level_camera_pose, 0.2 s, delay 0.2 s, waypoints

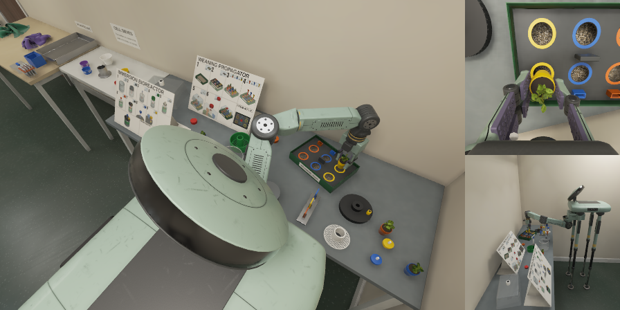R 436 844 633, -1 100 0, -59 0 81, 36. Base. Camera 1736, -4 78 63, 100 5 0
R609711408499600500441500581036 B500500500

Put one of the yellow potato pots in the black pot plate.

R609717408500600500441500581033
